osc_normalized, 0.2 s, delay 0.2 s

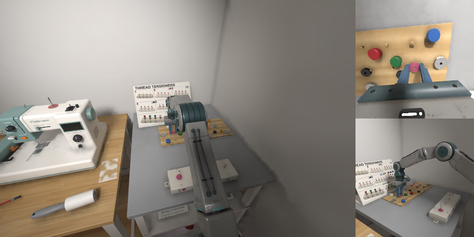R 709 -17 27, 0 1 -100, 2 100 1, 27. Base. Camera 9 128 633, 79 -20 -57, -25 -97 0

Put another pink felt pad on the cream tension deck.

[-0.104, -0.010, 0.144, 0.000, 0.000, 0.000, 1.00, 0.000, 0.000, 0.000]
